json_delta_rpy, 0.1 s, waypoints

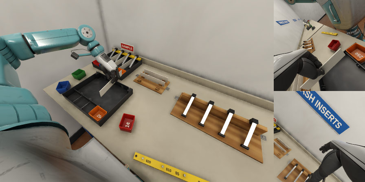R 512 12 487, 0 0 -100, 100 0 0, 96, tips 15 -12 123, 21 106 124, 4 106 125. L 398 392 135, 1 0 -100, -14 99 0, 0, tips 15 -42 124, 21 -53 125, 4 -53 126. Base. Camera 139 47 487, 56 40 -72, 58 -81 0

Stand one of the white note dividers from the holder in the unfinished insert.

{"right": {"position": {"x": -0.3, "y": 0.3, "z": 0.3}, "rotation": {"roll": -0.1, "pitch": -0.2, "yaw": 0.0}}, "left": {"position": {"x": -17.1, "y": 8.7, "z": -39.6}, "rotation": {"roll": 0.0, "pitch": 0.6, "yaw": -6.9}, "thumb": {"thumb_x": 7.1, "thumb_y": -42.9, "thumb_z": -27.8}, "index": {"index_x": -1.6, "index_y": 27.4, "index_z": -16.6}, "middle": {"middle_x": 1.2, "middle_y": 18.8, "middle_z": -11.1}}, "base": {"forward": -0.1, "left": 0.1, "turn_left": 0.0}}
